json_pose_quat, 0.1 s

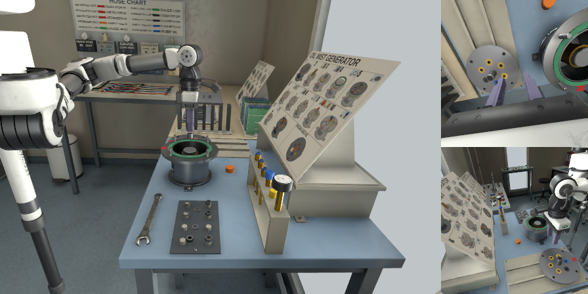R 613 217 961, 0 -1 -100, -22 -98 0, 38. Camera 485 -579 1237, 26 88 -40, 96 -26 5
{"arm": {"position": [0.613, 0.217, 0.961], "rotation": [0.002, 0.994, -0.111, 0.001], "gripper": 0.038}}

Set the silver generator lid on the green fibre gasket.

{"arm": {"position": [0.620, 0.255, 0.956], "rotation": [-0.002, 0.994, -0.111, -0.002]}}
